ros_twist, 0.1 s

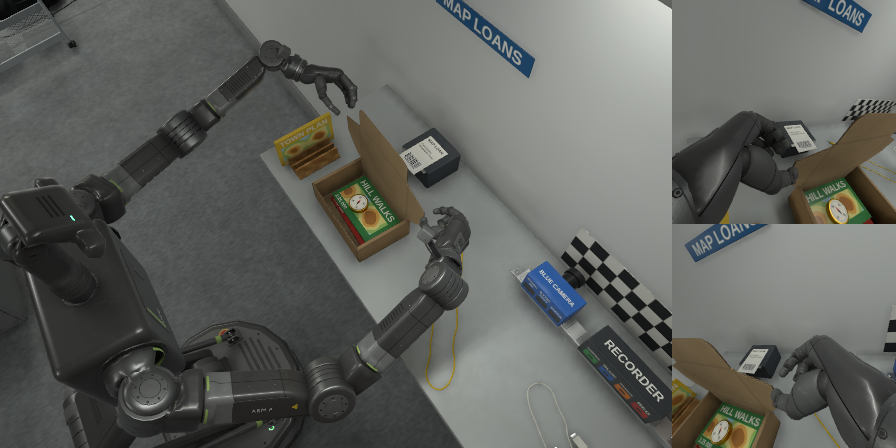R 698 -157 208, 2 82 -57, 100 2 6, 10, tips 15 29 123, 16 63 124, 6 44 73, -10 40 65, -21 39 59. L 707 232 209, -3 -82 -58, -99 8 -6, 28, tips 15 -26 125, 21 -69 125, 4 -68 125, -13 -69 122, -27 -71 109. Base. Camera 321 -563 1185, 17 46 -87, 85 -52 -10

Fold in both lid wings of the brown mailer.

right_twist: {linear: {x: -0.003, y: 0.000, z: 0.002}, angular: {x: 0.00, y: 0.00, z: 0.00}}
right_gripper: {position: 0.012}
right_thumb: {thumb_x: -0.002, thumb_y: -0.066, thumb_z: 0.015}
right_index: {index_x: -0.007, index_y: 0.076, index_z: 0.016}
right_middle: {middle_x: 0.000, middle_y: -0.003, middle_z: 0.016}
right_ring: {ring_x: 0.005, ring_y: 0.004, ring_z: 0.014}
right_little: {little_x: -0.001, little_y: 0.005, little_z: 0.013}
left_twist: {linear: {x: -0.006, y: 0.002, z: 0.005}, angular: {x: 0.00, y: 0.00, z: 0.00}}
left_gripper: {position: 0.028}
left_thumb: {thumb_x: 0.000, thumb_y: 0.000, thumb_z: 0.000}
left_index: {index_x: 0.000, index_y: 0.000, index_z: 0.000}
left_middle: {middle_x: 0.000, middle_y: 0.000, middle_z: 0.000}
left_ring: {ring_x: 0.000, ring_y: 0.000, ring_z: 0.000}
left_little: {little_x: 0.000, little_y: 0.000, little_z: 0.000}
cmd_vel: {linear: {x: 0.000, y: 0.000}, angular: {z: 0.00}}
